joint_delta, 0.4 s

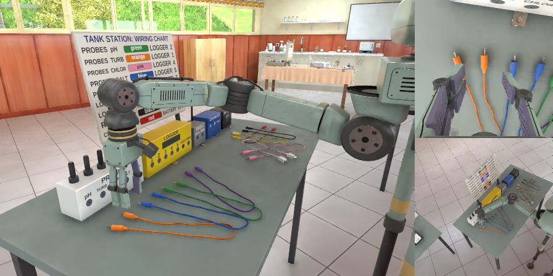R joints 9 99 -85 80 98 -97 65, 726 307 74, 0 0 -100, 12 -99 0, 55. Torso joints 618. Base. Camera 275 750 436, 44 -83 -34, -89 -47 0

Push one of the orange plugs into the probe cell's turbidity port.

R502477470512483534504475
